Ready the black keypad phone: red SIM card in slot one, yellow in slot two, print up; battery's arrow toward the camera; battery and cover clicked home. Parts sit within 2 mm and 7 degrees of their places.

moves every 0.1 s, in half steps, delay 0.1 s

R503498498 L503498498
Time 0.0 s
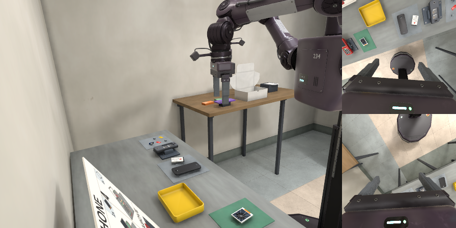C517 R564538533500600500503500400110e631463569 L537546435500600500497500600110e598474391

B503502504
B509508514
B517517527
B526526540
B533533552
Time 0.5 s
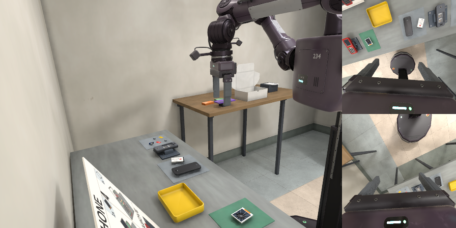C517 R556538523500600499509499400110e623463564 L535545424500600499492501600110e598474384

B538538561
R502498496 L502500496 B541541566
B542543568
B542544568
B540542566
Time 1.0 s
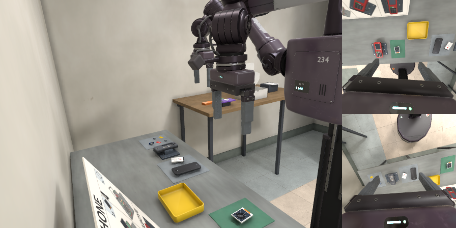C517 R525538468500600500533500405110e583463528 L529546367501600500467500595110e600474347

B537538560
B532532552
B526525541
B518518529
B509509515
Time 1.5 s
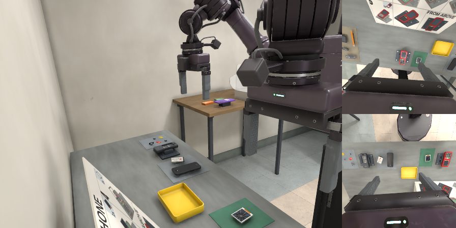C517 R513538419500600501551500414110e555463488 L537546321500600501449500586110e611473314

hold
hold
hold
hold
hold
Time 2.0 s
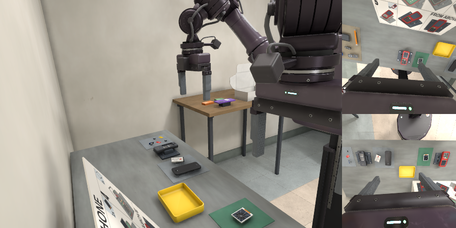C517 R512538418500600500552500415110e553463483 L538545320500600500448501585110e612473311

hold
hold
hold
hold
hold
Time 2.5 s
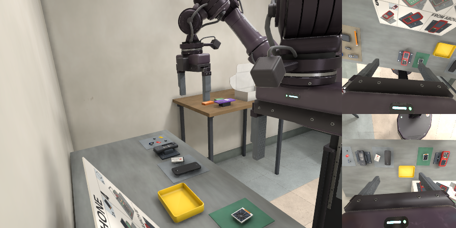C517 R512538417500600500552500415110e552463482 L538546319500600500448500585110e612474311

R499504505500496500460
R495510515500490500460
R490520531500480500460
R484530549500472500500
R476542565500462500460
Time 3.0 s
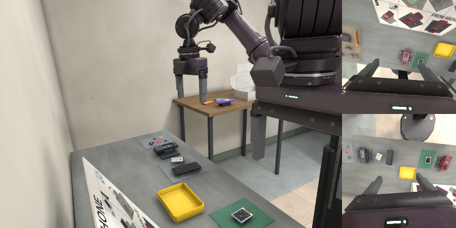C517 R510542422501600500562500421088e552465485 L538546319500600500448500585110e612474311

R469552578501454502460
R466556585501450502460e508516530
R466558587500448500471e513508522
R466558587501446502500e508512521
R466558587501446502500e500518521
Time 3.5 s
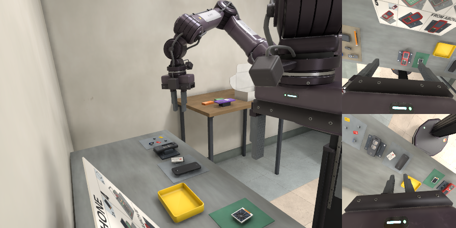C517 R500557444501600500590499457023e554470495 L538546319500600500448500585110e612474311

R467558589501446502500e493526523
R465558590501446502500
R465558590501446502500
R464558588501446502500
R466558587501446502500
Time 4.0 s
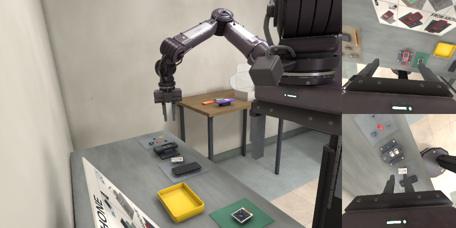C517 R490574469501600500600499508023e554476501 L538546319500600500448500585110e612474311

R467558589501446502500
R464558588501446502500
R464558588501448502500
R464556586501448502500
R469552581499450503500
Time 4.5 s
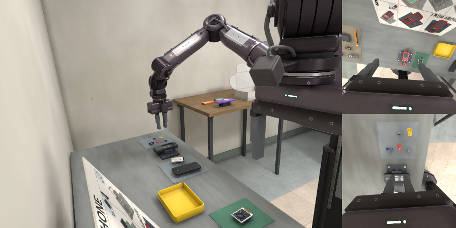C517 R479591494501600500583499556023e547482500 L538546319500600500448500585110e612474311

R473544569499458503500
R479532552501468502500
R487520533501478502500
R492510518501488502500
R498504508501494502500
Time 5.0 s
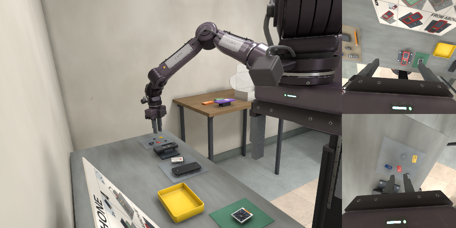C517 R473601509501600500561500579023e540489498 L538546319500600500448500585110e612474311

hold
hold
hold
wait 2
R505494497
hold
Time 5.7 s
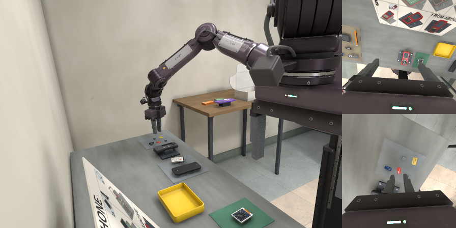C517 R472602509500600500560500580023e539490498 L538546319500600500448500585110e612474311

hold
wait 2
R504498500
R504504500500502500500
R504510500
R504518500
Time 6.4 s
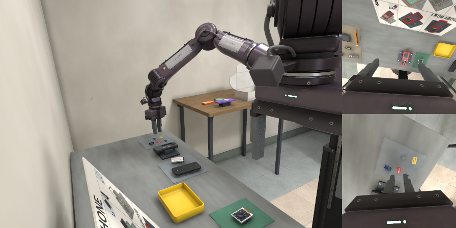C517 R473602509500600500561500579023e539490498 L538546319500600500448500585110e612474311

R504524500
R504528500
R503528501
R503528501
R504524500
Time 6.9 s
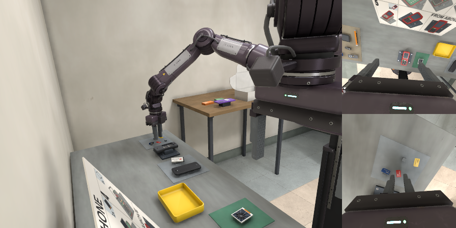C517 R473610509500600500561500579023e537495499 L538546319500600500448500585110e612474311

R504520500
R503516498
R503510498
R502506499
hold
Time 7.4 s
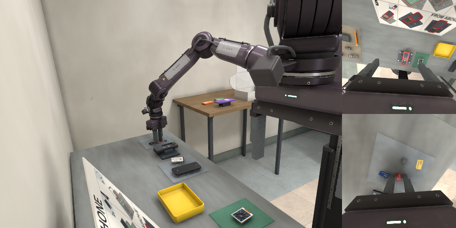C517 R473615509500600500561500579023e535498499 L538546319500600500448500585110e612474311

R503502501
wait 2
R503502501500500500497
R503500501
hold
R503500501500500500509
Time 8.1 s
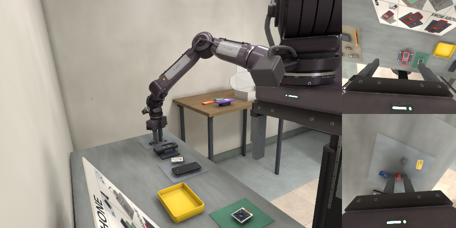C517 R473615509500600500561500579020e535499499 L538546319500600500448500585110e612474311

R504500500500500500497
hold
hold
hold
R504500500500500500497
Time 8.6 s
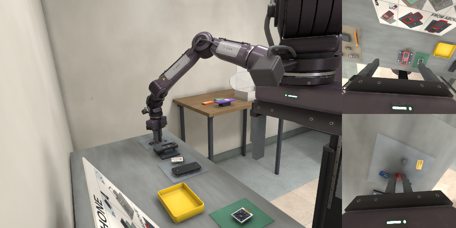C517 R473615509500600500561500579017e535499499 L538546319500600500448500585110e612474311

hold
R504500500500500500497
hold
hold
R504500500500500500496
R504500500500500500509
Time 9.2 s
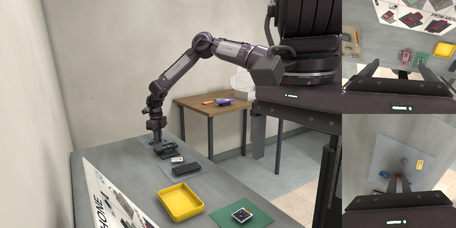C517 R473615509500600500561500579013e535499499 L538546319500600500448500585110e612474311

hold
hold
hold
hold
R504490500
R504480500
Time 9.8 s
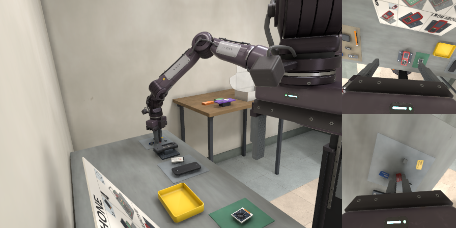C517 R473615509500600500561500579014e535499499 L538546319500600500448500585110e612474311

R504460500e505476493
R505444497500502500500e509466492
R505510497500500500500e492514498
hold
R505520504500500500503
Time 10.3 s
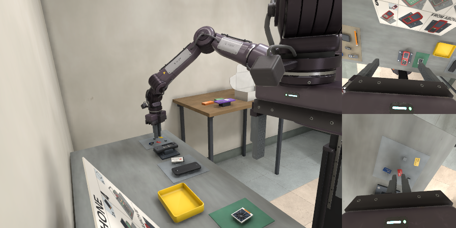C517 R473610509500600500561500579012e536495498 L538545319500600500448500585110e612474311

hold
R507498500500500500500
R506496499500500500511
hold
hold
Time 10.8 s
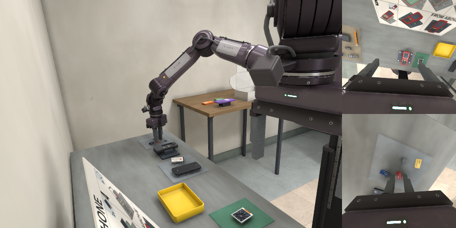C517 R473613509500600500561500579023e536497499 L538546319500600500448500585110e612474311

R503498501
R504498502
R505500501
R505502501500498500500
R505506501
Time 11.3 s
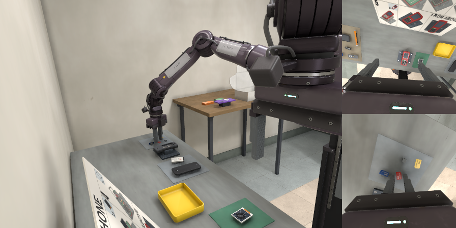C517 R473613510500600500561500579023e536497499 L538546319500600500448500585110e612474311

R503508501
R502506499
R504502500
hold
R504500500
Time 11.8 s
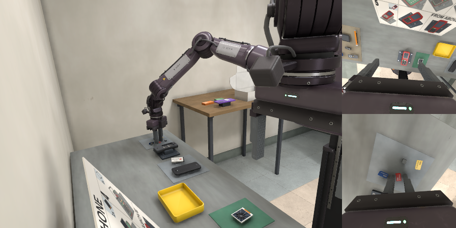C517 R473615510500600500560500580023e535498499 L538546319500600500448500585110e612474311

R504500500500500500497
hold
hold
R504500500500500500496
R504500500500500500509
R504500500500500500497
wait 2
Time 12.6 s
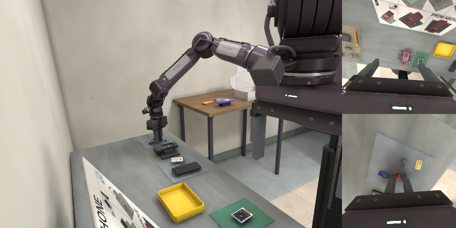C517 R473615510500600500560500580019e535498499 L538546319500600500448500585110e612474311

R504500500500500500497
R504500500500500500497
hold
hold
hold
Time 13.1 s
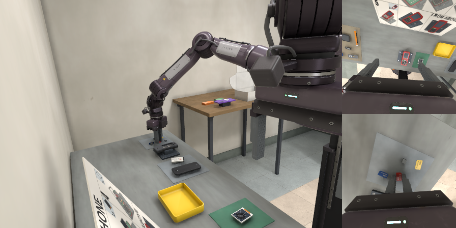C517 R473615510500600500560500580018e535498499 L538546319500600500448500585110e612474311

R503500501500500500497
R503500501500500500497
hold
hold
R503500501500500500496
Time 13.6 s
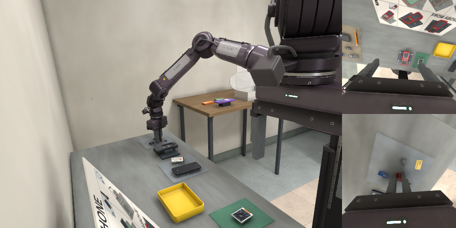C517 R473615510500600500560500580013e535498499 L538546319500600500448500585110e612474311

R503500501500500500509
hold
hold
hold
hold
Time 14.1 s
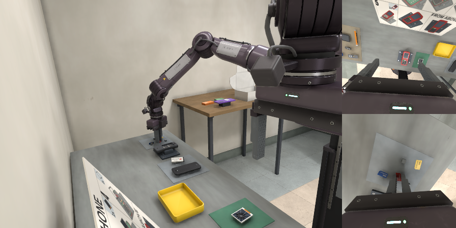C517 R473615510500600500560500580012e535498499 L538546319500600500448500585110e612474311

hold
R503496498
R503492498
hold
R504494500500502500512
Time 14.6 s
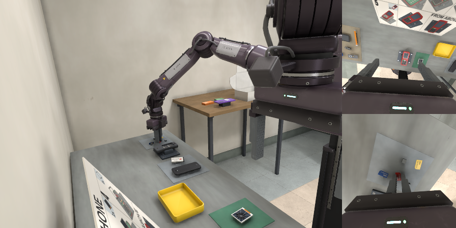C517 R473615510500600500560500580012e536498499 L537546319501600500448500585110e612474311

R504490500
R502486499501500502500
R502478499
R504474500
R504478500
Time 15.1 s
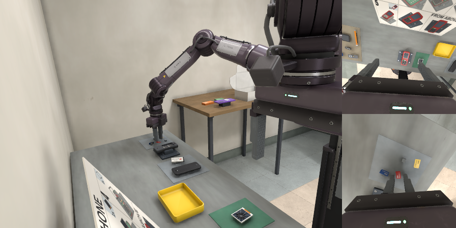C517 R473611510500600500561500580024e536496499 L538546319500600500448500585110e612474311

R503484498
hold
R503496501
hold
hold
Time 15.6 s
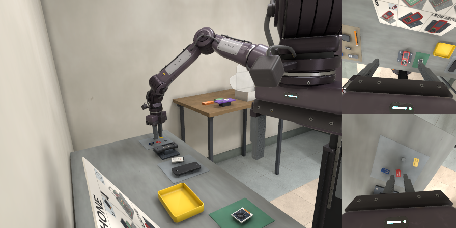C517 R473609510500600500561500580024e537494499 L538546319500600500448500585110e612474311

hold
R503498498
R502504499
R502510499
R502514499
R502516499
R504514500
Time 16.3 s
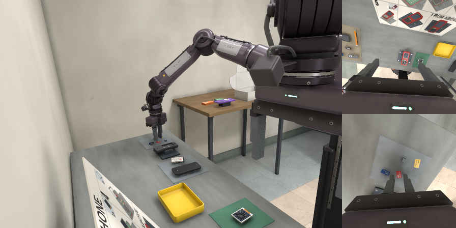C517 R473612510500600500561500580024e536496499 L538546319500600500448500585110e612474311

R504512500
R504508500
R504506500
R502502499
hold
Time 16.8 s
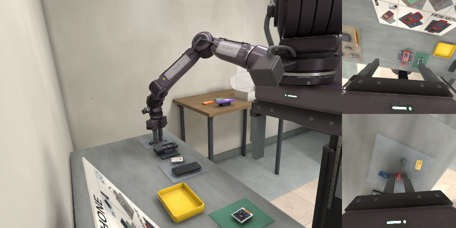C517 R473615510500600500561500580024e535498499 L538546319500600500448500585110e612474311

R502500499
hold
hold
R502500499500500500497
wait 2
R502500499500500500496
R504500500
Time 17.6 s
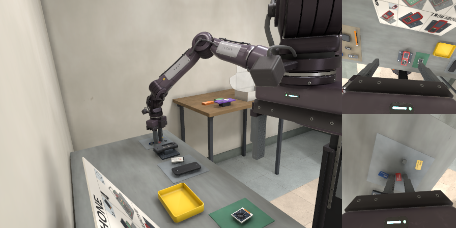C517 R473615510500600500561500580021e535499499 L538546319500600500448500585110e612474311

R504500500500500500497
hold
R505500501500500500497
hold
hold
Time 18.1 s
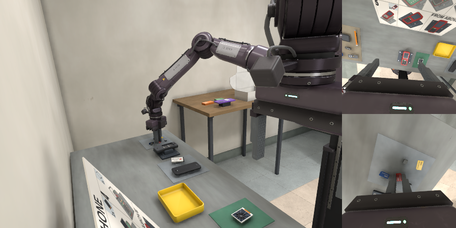C517 R472615509500600500560500580014e535499498 L538546319500600500448500585110e612474311

hold
hold
R505490501
R505478501
R503458498
R504444495
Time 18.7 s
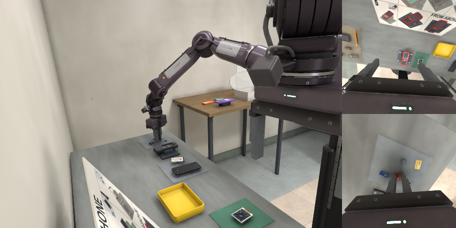C517 R473613510500600500561500580014e536498499 L537546319500600500448500585110e612474311

R510446485500506500500
R514458473500512500500
R523476456500520500500
R527488440500528500500
R534496424500534500500
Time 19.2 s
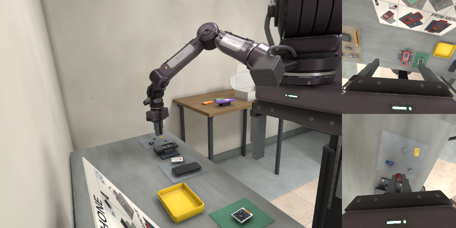C517 R476602502500600500570500572014e541490500 L538546319500600500448500585110e612474311

R538498415500538500500
R535496421500536500500
R530496436500528500500
R521498457500518500500
R514498476499512498500
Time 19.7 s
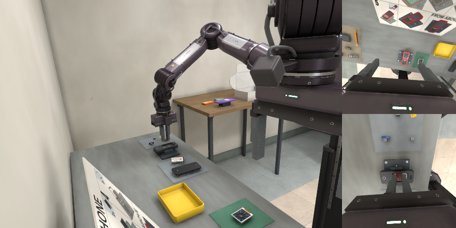C517 R484602482500600500588500547014e544489503 L538546319500600500448500585110e612474311

R507498489
hold
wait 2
R504498500
R504500500501500502500
R504504502e494500494
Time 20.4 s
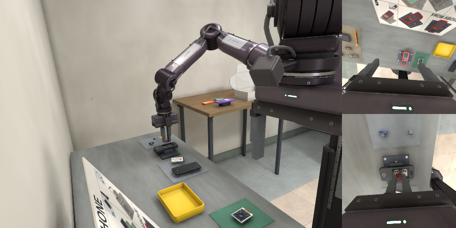C517 R485602480500600500590500544014e544490503 L538546319500600500448500585110e612474311

R504510502e491502493
R503514501
R503514501
R504514500
R503514498
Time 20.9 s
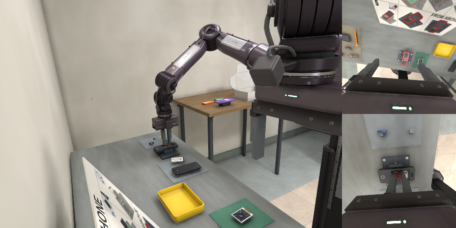C517 R485605480500600500590500544014e543491503 L538546319500600500448500585110e612474311

R504510500
R503506501
hold
R503498501500500500504
R504498500
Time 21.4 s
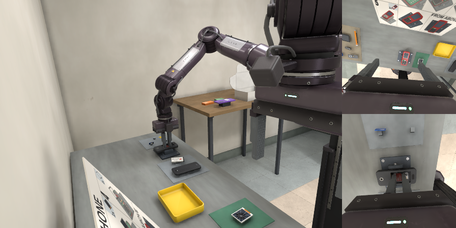C517 R485608480500600500590500544014e542493503 L538546319500600500448500585110e612474311

hold
R502492499
R503486501
R503480501
R504482500
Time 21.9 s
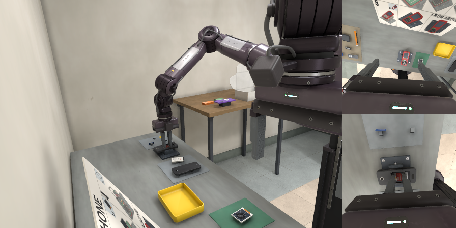C517 R485607480500600500590500544018e542492503 L537546319500600500448500585110e612474311

R504488500
hold
hold
hold
hold
R505498497501500502481
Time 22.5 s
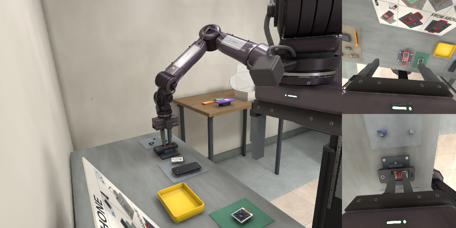C517 R485605480500600500590500544018e543491503 L538546319500600500448500585110e612474311

hold
R505502497
R503508498
R503510498
R503510498
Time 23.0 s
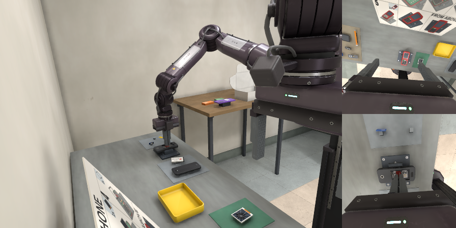C517 R485606480500600501590500544000e543492503 L538546319500600500448500585110e612474311

R504508500
R503504501
R503500501
hold
hold
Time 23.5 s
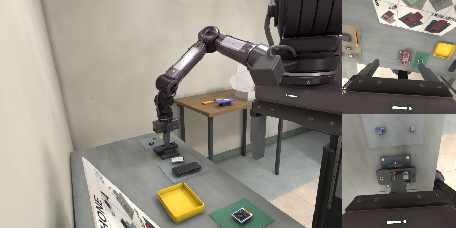C517 R485608480500600500590500544000e542493503 L538546319500600500448500585110e612474311

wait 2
R502500499
R499500498
R498500497
R496500498
R496500498
hold
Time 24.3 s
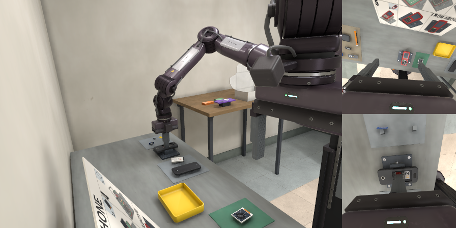C517 R484608479500600500590500544000e541493502 L538546319500600500448500585110e612474311

R500500500
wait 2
R502500499
hold
R502498499
R502490499
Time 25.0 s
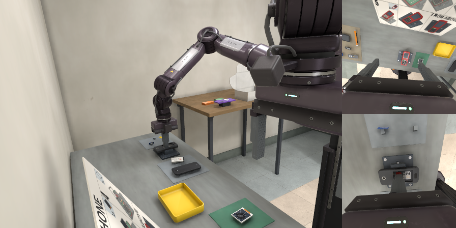C517 R484608479500600500590500544000e541494502 L538546319500600500448500585110e612474311

R503480501500498500524
R504468507500488500500
R503464512498476501500
R500476521500460500500
R499490526500444500500
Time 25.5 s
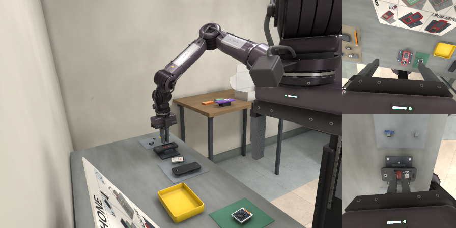C517 R483602481500600500583501556017e543490502 L538546319500600500448500585110e612474311

R497498534500428500500
R495498540500416500500e491474473
R498496543501410502500
R496496541501408502500
R496496541500408500500
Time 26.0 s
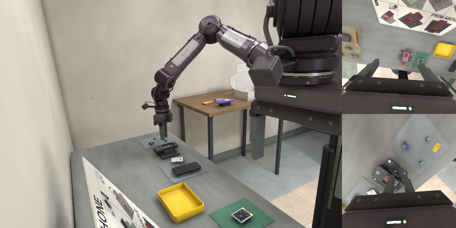C517 R481602491500600500522500598024e543483497 L537546319500600500448500585110e612473311

R496496544500408500500
R493496543501410502500
R495498542501410502500
R496498541500408500500
R495496542500410500500
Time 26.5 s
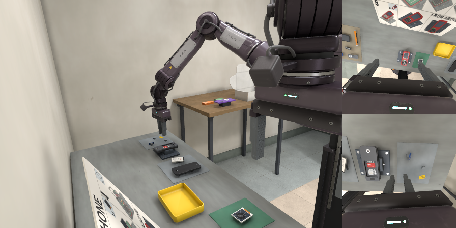C517 R479602503500600500439500579024e539480490 L538546319500600500448500585110e612474311

R496496541500410500500
R496496541501408502500
R495498542501408502500
R495498542500410500500
R496496541500412500500
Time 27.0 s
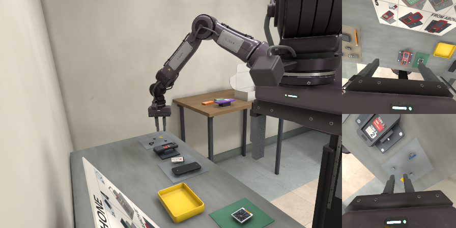C517 R477602515500600500400500503024e535482485 L538546319500600500448500585110e612474311

R497496539500416500500
R499496533500430500500
R499498526501446502500
R498498517501462502500
R502496511500478500500
